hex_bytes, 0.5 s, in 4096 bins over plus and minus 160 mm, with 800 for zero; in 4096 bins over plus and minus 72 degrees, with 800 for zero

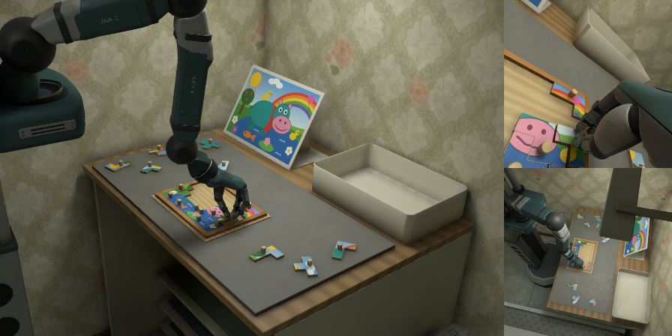R -37 803 1323, 6 100 -1, 96 -6 27, 4, tips 15 35 124, 21 54 126, 4 54 125. Camera 850, 1 45 89, 100 -2 0

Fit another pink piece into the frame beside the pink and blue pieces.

7E77E9836800800800FE8800800800800800800800800800
